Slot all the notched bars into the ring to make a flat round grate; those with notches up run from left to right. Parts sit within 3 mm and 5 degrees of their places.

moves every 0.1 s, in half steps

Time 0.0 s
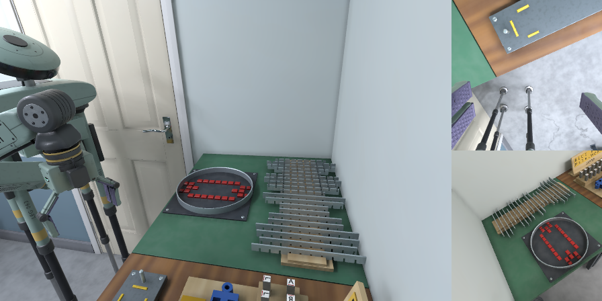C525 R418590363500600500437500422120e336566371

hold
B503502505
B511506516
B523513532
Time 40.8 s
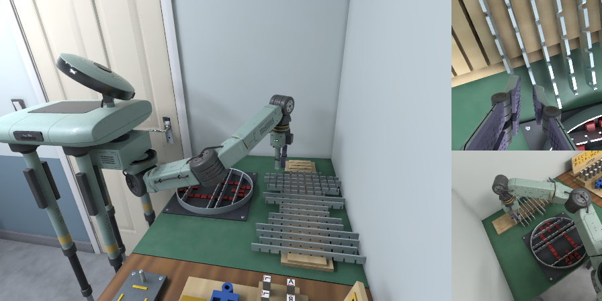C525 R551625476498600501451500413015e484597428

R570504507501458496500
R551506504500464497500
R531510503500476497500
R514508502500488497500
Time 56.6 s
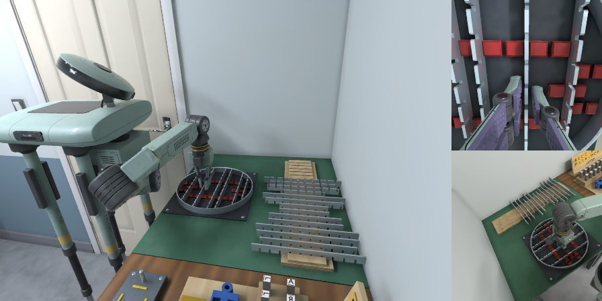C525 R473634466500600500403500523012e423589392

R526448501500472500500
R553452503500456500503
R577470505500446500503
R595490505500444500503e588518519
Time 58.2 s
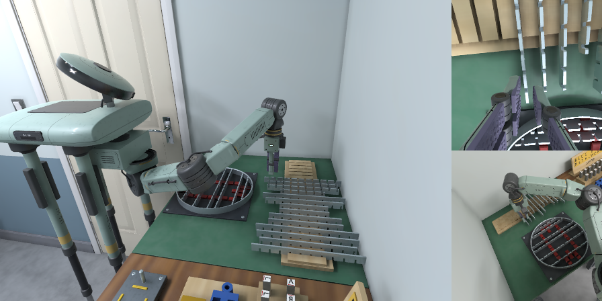C525 R541626468498600501469500405015e475596416

R516506500500484497500
hold
R500500500500500500500
hold
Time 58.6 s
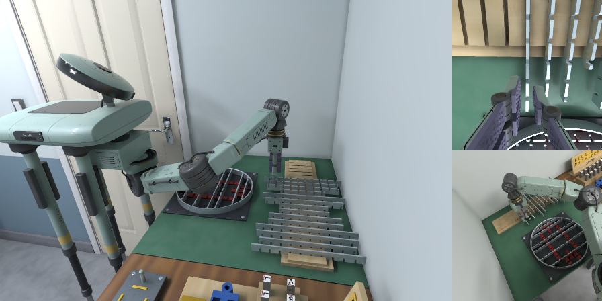C525 R543626468499600501476501403015e476597417

hold
R524502494
R552504488
R575506482498500499500
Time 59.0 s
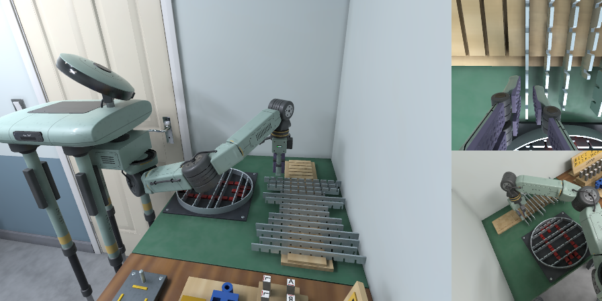C525 R548627466499600501476501403015e478597420

R589506478
R585510480
R571518484500500497500
R543526489
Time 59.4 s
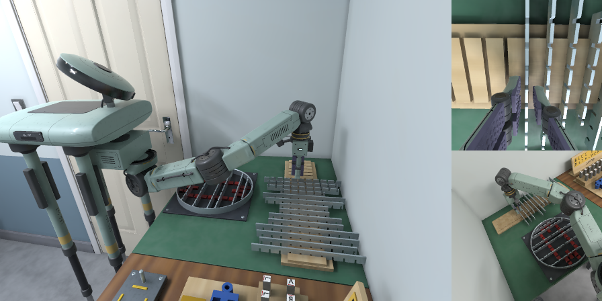C525 R566629462499600501476500403015e487599431

R517530496
R504522498
R500510500
R500502500
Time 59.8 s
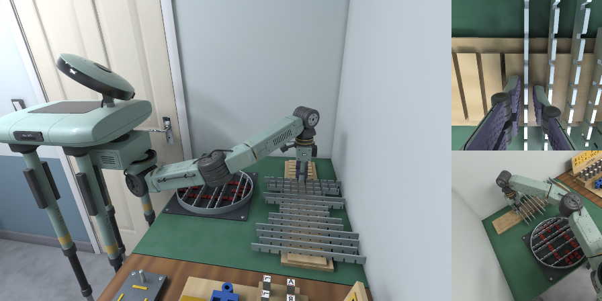C525 R568634461500600500476500403015e487601431

hold
R500500500500500500485
hold
hold
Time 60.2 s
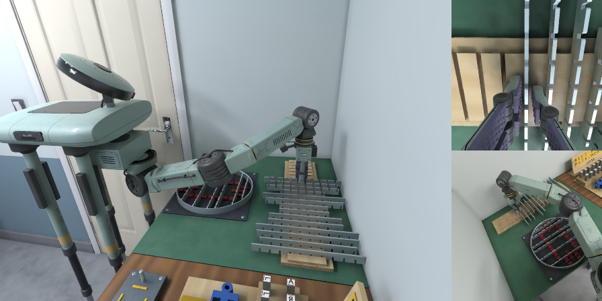C525 R568634461500600500476500403009e487601431

hold
hold
hold
hold
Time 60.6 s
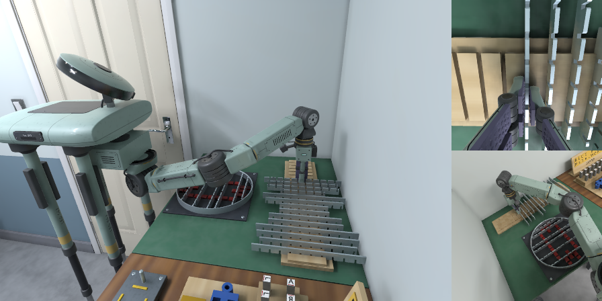C525 R568634461500600500476500403004e487601431

hold
R500484500
R498466499
R489454501498506499500
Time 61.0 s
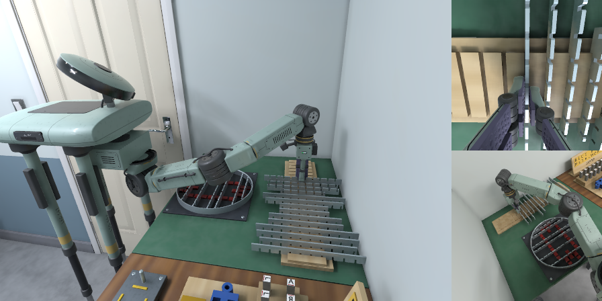C525 R568631461500600500476500403004e487599432

R475452502498516499500
R439466501500532500500
R406482500500546500500
R386492498500554500500
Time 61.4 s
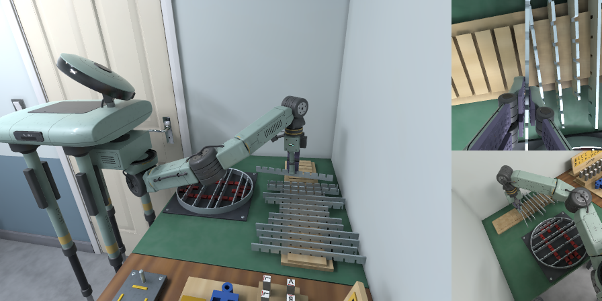C525 R556624462501600499455500411004e480595423

R379498500502554501500
R378500502502554504500
R377500501502554504500
R377498501500554503500
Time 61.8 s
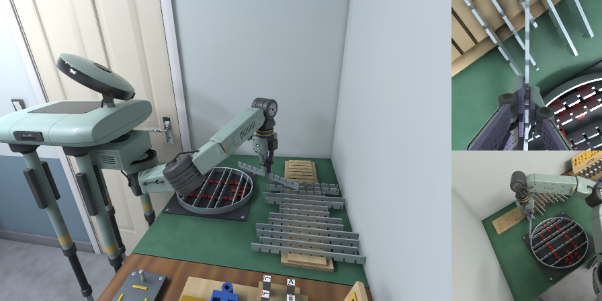C525 R530624462501600499424500435004e464592408

R377498501500554503500
R377500501500554503500e409470460
R379500500502552501500
R384500502502554501500
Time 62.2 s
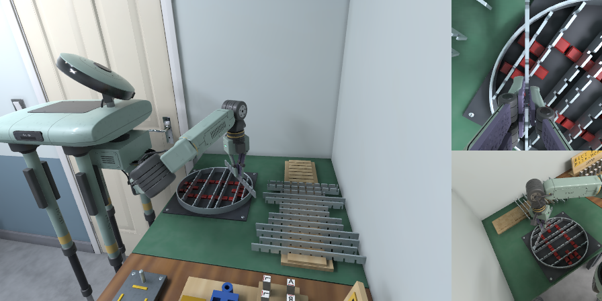C525 R503624463501600499405501470004e444586399

R391500502500556503500e430498475
R408500501500556503500e441504479
R428502499502552501500e442496488
R450506500502542501500e464500490
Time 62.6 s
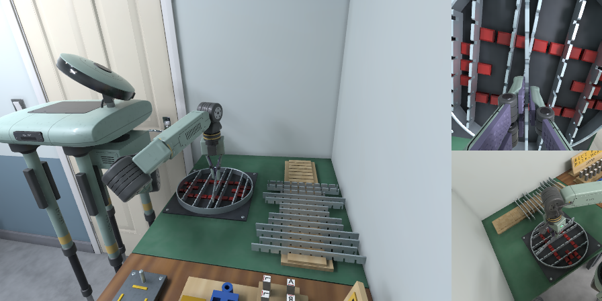C525 R483624463500600499401500510004e429585395

R470508501500530503500e492512491
R487508500500516503500e504514493
R497502500500506500500e503508497
hold
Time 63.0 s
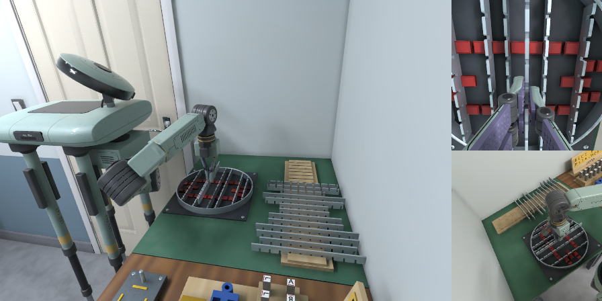C525 R479626464499600499403500525004e428587394

hold
R500508503503498500500
R500516506504500498500
R500522503
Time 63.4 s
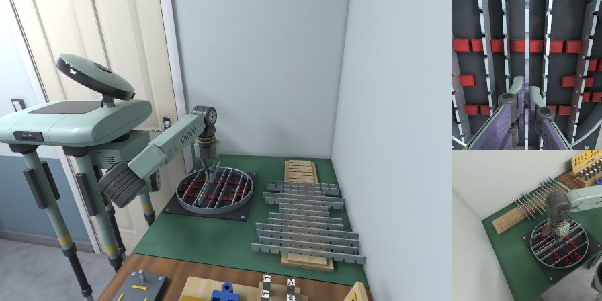C525 R480628464500600500403500524004e428588393

R500522500
R500524500
R500524500
R500520500
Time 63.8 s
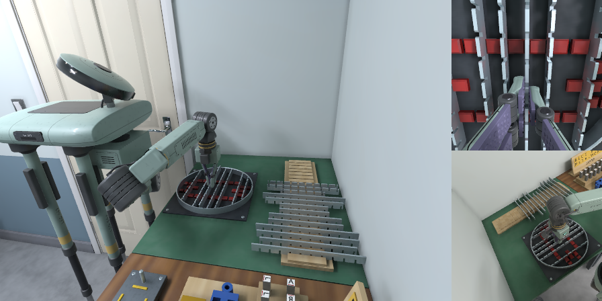C525 R480633464500600501403500525004e428590392

R500516500500500500510
R500508500500500500506
hold
hold
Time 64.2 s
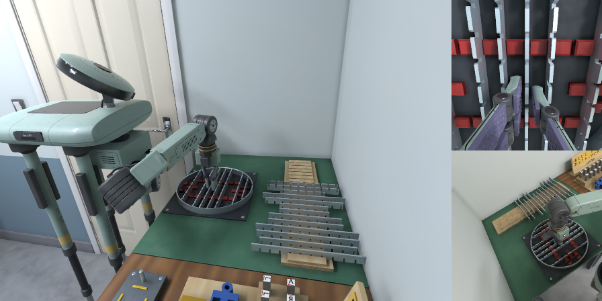C525 R479635464500600501403500525012e428591392

hold
hold
R500480500500494500500
R504458501500488500500
R527450499500470500500
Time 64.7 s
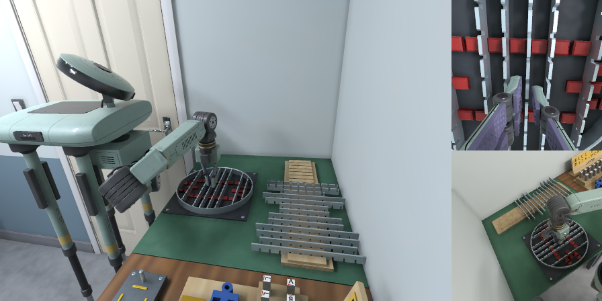C525 R480632464500600501402500522012e429591392

R552456497500454500503
R574474497500448500503
R586490497500446500500
R595500496500444500500e579524522
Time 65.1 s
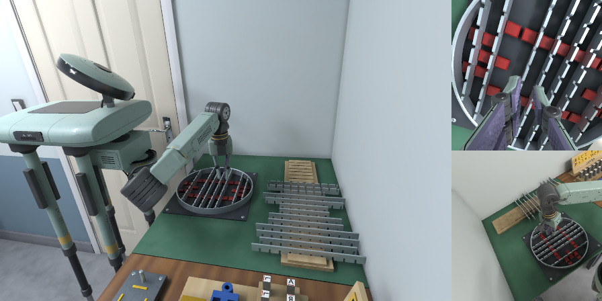C525 R492624463500600501401500489015e443594395

R595504496500444500500e562508526
R592504496498446499500e548494530
R592502496500446497500e552502531
R595502496500444497500e551500533
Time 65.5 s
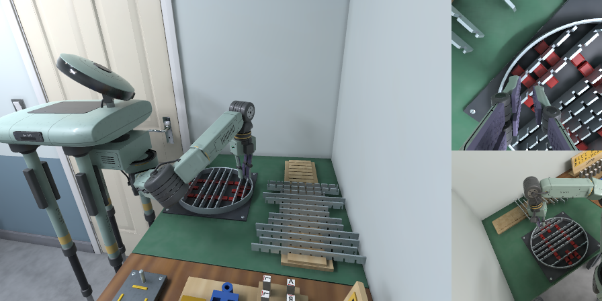C525 R514624462499600501416499446015e456596401

R595504496501444498500e546492536
R593502495500446497500e549498538
R588502495500446497500
R579504496500446497500
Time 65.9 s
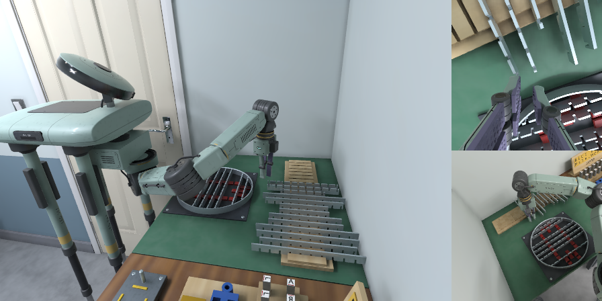C525 R534625461498600501445500417015e468596409

R566506496500448497500
R547508497500456497500e522498524
R528508498498468499500e506486515
R514504499498484499500e501488508
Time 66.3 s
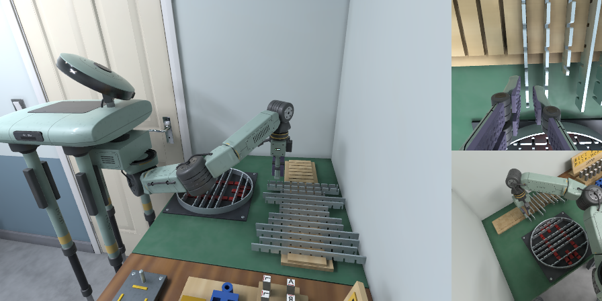C525 R545626460498600501474500403015e474596415

Re499496502
hold
hold
R522500495500500497500
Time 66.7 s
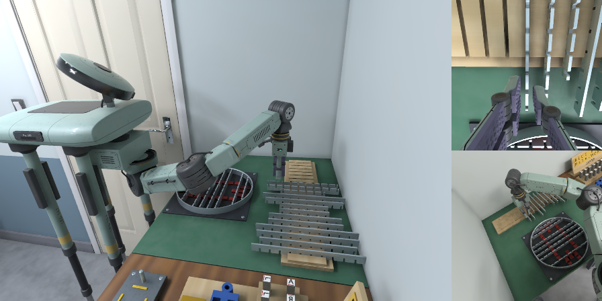C525 R545627460499600500476500403015e474596415

R546502489
R565504484
R575506482
R571512484500500497500
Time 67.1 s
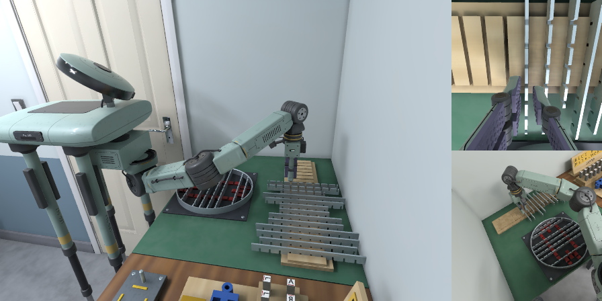C525 R558627457499600501476500403015e481597423

R558520486
R536526491
R514530496
R503520500
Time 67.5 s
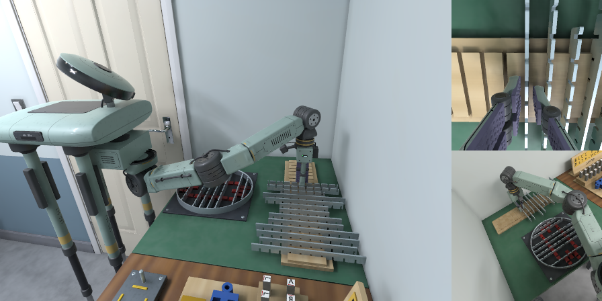C525 R566632455500600501476501403015e485600427

R500508500
hold
R500502500
hold
R500500500500500500485
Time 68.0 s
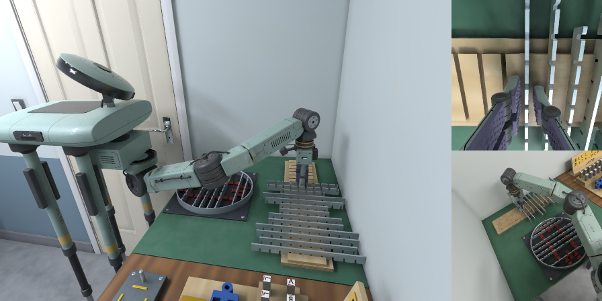C525 R566634455501600500476500403015e485600427

R500500500
hold
hold
hold
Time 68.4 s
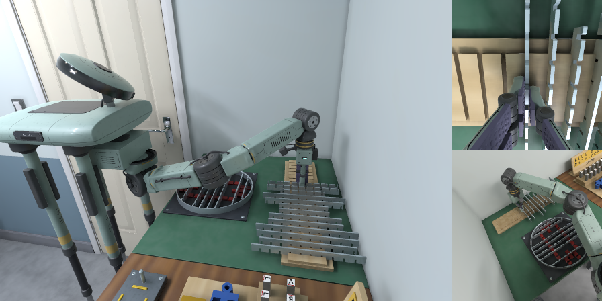C525 R566634455500600500476500403004e485600427

hold
hold
hold
hold
hold
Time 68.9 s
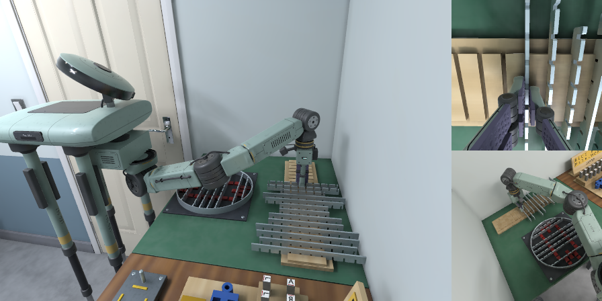C525 R566634455500600500476500403004e485600427

R500484500
R497466500
R489452501500506500500
R477452502498516499500
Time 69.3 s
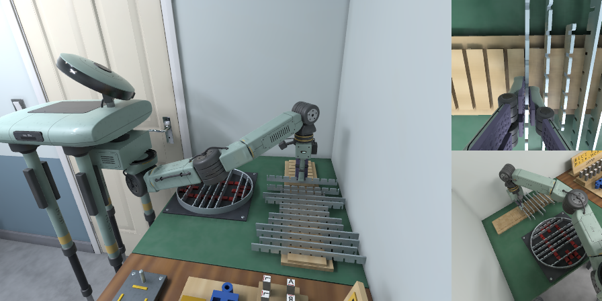C525 R565626455501600500473500404004e484597428

R452468501498532499500
R426484503500546500500
R415494502502552501500
R412498502502554501500
